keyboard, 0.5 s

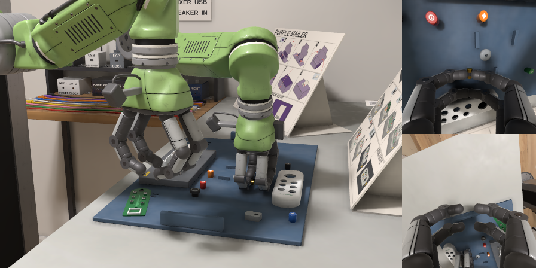R -60 222 632, 0 100 0, -84 0 54, 16, tips 18 -16 131, 18 16 131, -18 16 131, -18 -16 130. L 106 320 853, 8 97 22, 34 -24 91, 3, tips 18 10 131, 18 -9 131, -18 -5 130, -18 6 129. Base. Camera 331, 0 25 97, 100 1 0

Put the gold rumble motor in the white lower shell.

L> a37 r30 w9 k3 e18 j2 x3 thumb 0 -1 -1 index 0 1 -1 middle 0 2 -1
